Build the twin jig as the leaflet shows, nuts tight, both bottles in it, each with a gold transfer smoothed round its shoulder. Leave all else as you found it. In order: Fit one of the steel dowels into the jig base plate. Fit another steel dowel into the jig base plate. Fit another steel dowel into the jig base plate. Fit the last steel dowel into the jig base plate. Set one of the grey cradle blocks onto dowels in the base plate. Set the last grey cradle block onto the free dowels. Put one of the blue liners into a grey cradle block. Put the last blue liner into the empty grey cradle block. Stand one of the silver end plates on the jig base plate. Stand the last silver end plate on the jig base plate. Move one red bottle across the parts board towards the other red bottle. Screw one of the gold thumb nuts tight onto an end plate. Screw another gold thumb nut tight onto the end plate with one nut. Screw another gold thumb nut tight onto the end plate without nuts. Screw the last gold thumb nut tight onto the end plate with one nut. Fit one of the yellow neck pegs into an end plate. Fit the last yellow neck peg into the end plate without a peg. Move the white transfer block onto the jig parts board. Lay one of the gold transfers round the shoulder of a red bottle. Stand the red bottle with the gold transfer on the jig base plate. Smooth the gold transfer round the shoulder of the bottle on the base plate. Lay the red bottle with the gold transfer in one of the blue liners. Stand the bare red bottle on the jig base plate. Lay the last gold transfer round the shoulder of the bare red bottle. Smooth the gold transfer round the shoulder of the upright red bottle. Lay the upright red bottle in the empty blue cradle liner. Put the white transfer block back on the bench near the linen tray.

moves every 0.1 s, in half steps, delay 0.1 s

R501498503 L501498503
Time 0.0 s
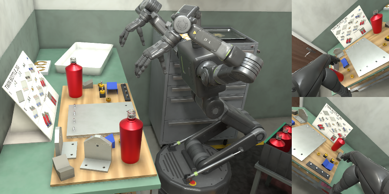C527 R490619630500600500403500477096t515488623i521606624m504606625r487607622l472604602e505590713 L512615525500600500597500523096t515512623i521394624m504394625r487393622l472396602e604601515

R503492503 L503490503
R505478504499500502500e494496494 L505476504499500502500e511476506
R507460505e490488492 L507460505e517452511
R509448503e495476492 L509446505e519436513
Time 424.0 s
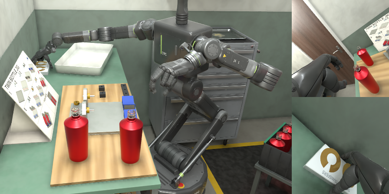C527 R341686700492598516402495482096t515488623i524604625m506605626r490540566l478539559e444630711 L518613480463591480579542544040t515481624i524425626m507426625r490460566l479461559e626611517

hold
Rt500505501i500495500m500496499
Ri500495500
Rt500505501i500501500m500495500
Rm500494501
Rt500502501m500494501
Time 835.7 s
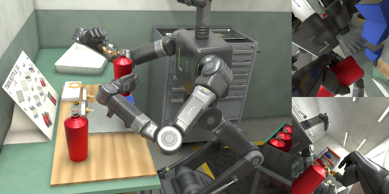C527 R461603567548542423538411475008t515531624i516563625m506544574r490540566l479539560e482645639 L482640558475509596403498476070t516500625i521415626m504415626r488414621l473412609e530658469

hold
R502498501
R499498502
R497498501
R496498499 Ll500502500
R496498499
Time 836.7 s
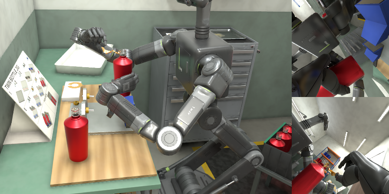C527 R459603567548542423538411475008t515531624i516563625m506544574r490540566l479539560e481644638 L482640558475509596403498476070t516500625i521415626m504415626r488414621l474412609e530658469

R496498499
R498498499
R500498500
hold
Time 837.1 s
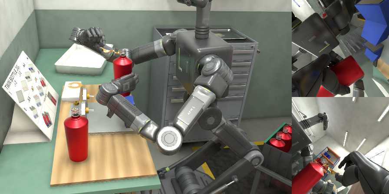C527 R458603567548542423538411475008t515531624i516563625m506544574r490540566l479539560e480644638 L482640558475509596403498476070t516500625i521415626m504415626r488414621l474412609e530658469

hold
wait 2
R505498498
R510498497
R511500498
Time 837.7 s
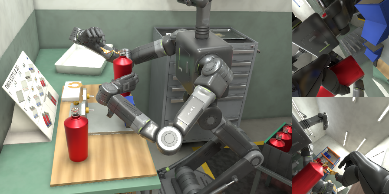C527 R458603566548542423538411475008t515531624i516563625m506544574r490540566l479539560e480644638 L482640558475509596403498476070t516500625i521415626m504415626r488414621l474412609e530658469

R511500500
hold
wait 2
Rt500503500i500496500
hold
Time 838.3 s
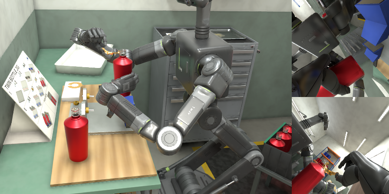C527 R459603566548542423538411475008t515531624i516563625m506544574r490540566l479539560e481645638 L482640558475509596403498476070t516500625i521415626m504415626r488414621l474412609e530658469

Ri500496500
Rt500503500i500496500
hold
Rt500503501
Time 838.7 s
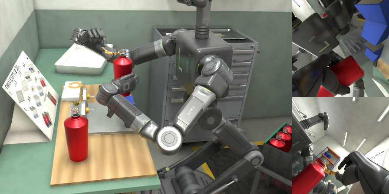C527 R459603566548542423538411475001t515534624i516557625m506543574r490540566l479539560e481645638 L482640558475509596403498476070t516500625i521415626m504415626r488414621l474412609e530658469

Rt500503501i500499500
Rt500499500i500498500
Rt500503499i501495499m500500498r500500498l500500498
Rt500501500i500499500m501500500r499500500l500500499
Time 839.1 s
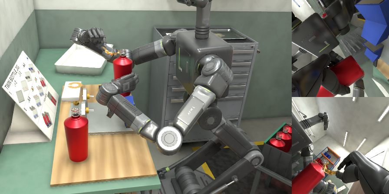C527 R459603566548542423538411475000t515536624i516555625m506543574r490540566l479539560e481645638 L482640558475509596403498476070t516500625i521415626m504415626r488414621l474412609e530658469

Ri500501500m500500501r500500501
Rm500500501r500500501l500500501
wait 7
Rt500506500i500496500
hold
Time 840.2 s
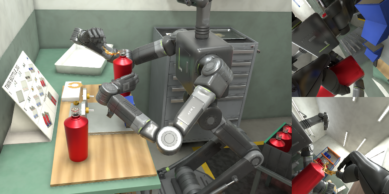C527 R459603566548542423538411475000t515538625i516555625m506543574r490540566l478539560e481645638 L482640558475509596403498476070t516500625i521415626m504415626r488414621l474412609e530658469

Rt500502500i500497500
Rt500507498i501494498m500500498r500500498l501500499
Ri501493498m500500497r500500497l501500497
Rm500500497r500500497
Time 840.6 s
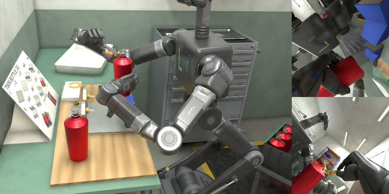C527 R459603566548542423538411475000t515540625i516554626m506543573r490540565l479539559e481645638 L482640558475509596403498476070t516500625i521415626m504415626r488414621l474412609e530658469

Rm500500497r500500497l500500498
Rm500500497r500501498l500501498
Rt501507498r500501498
hold
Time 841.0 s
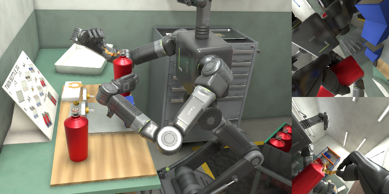C527 R459603566548542423538411475000t514540625i516554626m506544569r490541562l479540556e481645638 L482640558475509596403498476070t516500625i521415626m504415626r488414621l474412609e530658469

Rm500500499
hold
hold
hold
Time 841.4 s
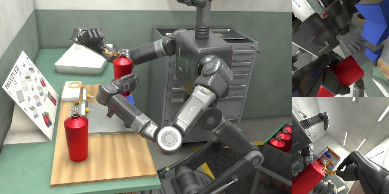C527 R459603566548542423538411475000t514540625i516554626m506544568r490541561l479540555e481645638 L482640558475509596403498476070t516500625i521415626m504415626r488414621l474412609e530658469

hold
hold
hold
hold
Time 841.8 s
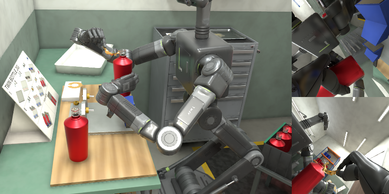C527 R459603566548542423538411475000t514540625i516554626m506544568r490541561l479540555e481645638 L482640558475509596403498476070t516500625i521415626m504415626r488414621l474412609e530658469

hold
hold
hold
hold
hold
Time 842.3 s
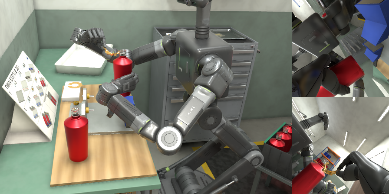C527 R459603566548542423538411475000t514540625i516554626m506544568r490541561l479540555e481645638 L482640558475509596403498476070t516500625i521415626m504415626r488414621l474412609e530658469

Lt499445489m500517496r501509500l499502501
hold
hold
R498498499 Ll500502500
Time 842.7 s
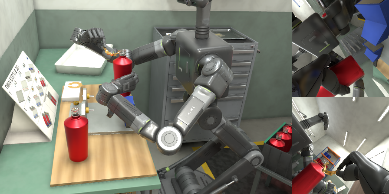C527 R459603566548542423538411475000t514540625i516554626m506544568r490541561l479540555e481645638 L482640558475509596403498476070t517500625i521415626m504415626r488414622l473411609e530658469

R494498498
R493498495
R495498496 Lt497445489l500503501
R494500498
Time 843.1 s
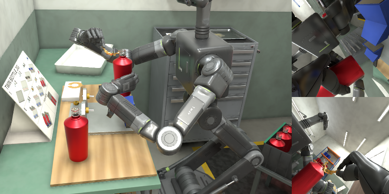C527 R458603566548542423538411475000t514540625i516554626m506544568r490541561l479540555e480644637 L482640558475509596403498476070t517500625i521415626m504415626r488414622l473412609e530658469

R494500498
R494500498
R494498498 Ll500502500
R494498498
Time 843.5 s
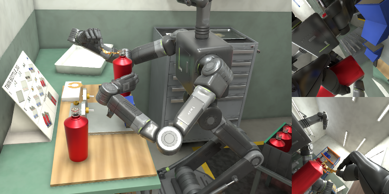C527 R456604565548542423538411475000t514540625i516554626m506544568r490541561l479540555e480643636 L482640558475509596403498476070t517500625i521415626m504415626r488414622l473412609e530658469

R494498498
R494500498
R494500498
R494500498
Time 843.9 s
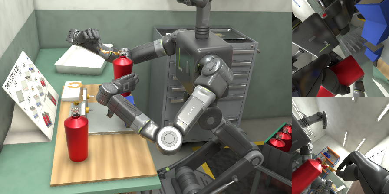C527 R454604565548542423538411475000t514540625i516554626m506544568r490541561l479540555e479642635 L482640558475509596403498476070t516500625i521415626m504415626r488414622l473412609e530658469

R494498498 Lr500509500l499503501
R494498498
R496498499
hold
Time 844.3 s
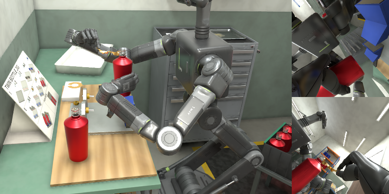C527 R452604564548542423538411475000t514540625i516554626m506544568r490541561l479540555e478641633 L482640558475509596403498476070t517500625i521415626m504415626r488414622l473413609e530658469

hold
hold
hold
Lt496445489m501517496l501502500
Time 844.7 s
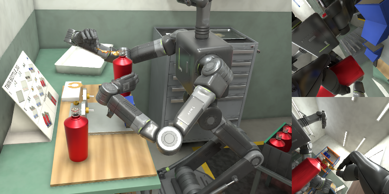C527 R452604564548542423538411475000t514540625i516554626m506544568r490541561l479540555e478640633 L482640558475509596403498476070t517500625i521415626m504415626r488414622l473413609e530658469

hold
hold
hold
Lt496445489l499503501
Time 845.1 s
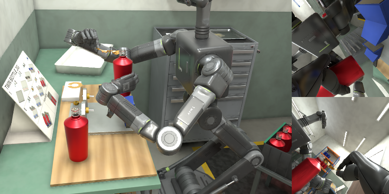C527 R452604564548542423538411475000t514540625i516554626m506544568r490541561l479540555e478640633 L482640558475509596403498476070t516500625i521415626m504415626r488414622l474413609e530658469

hold
hold
hold
R503498499
